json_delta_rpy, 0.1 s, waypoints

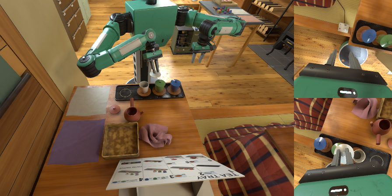R 441 -120 192, 49 8 -87, 17 -99 1, 16. L 468 161 219, -1 0 -100, -26 -97 0, 40. Base. Camera 1046 -441 725, -59 26 -76, 38 93 2

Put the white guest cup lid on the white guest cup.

{"right": {"position": {"x": -0.3, "y": -0.5, "z": 0.6}, "rotation": {"roll": 0.3, "pitch": 0.3, "yaw": -0.2}, "grip": 0.08}, "left": {"position": {"x": 0.2, "y": -0.9, "z": -0.1}, "rotation": {"roll": -0.1, "pitch": -0.2, "yaw": -0.6}}, "base": {"forward": 13.5, "left": 22.0, "turn_left": -6.1}}
